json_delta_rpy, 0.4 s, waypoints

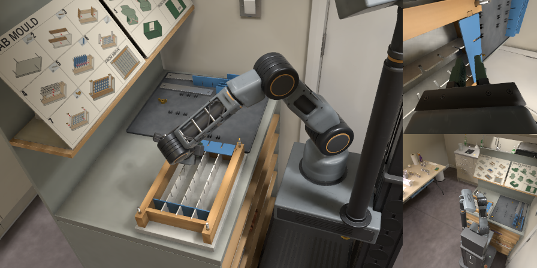R 453 150 107, 3 -72 -69, 3 -69 72, 21. Base. Camera 18 934 968, 34 -66 -67, -92 -37 -10

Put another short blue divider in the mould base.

{"arm": {"position": {"x": 1.9, "y": -29.6, "z": -28.4}, "rotation": {"roll": 0.1, "pitch": 0.0, "yaw": 0.0}}}
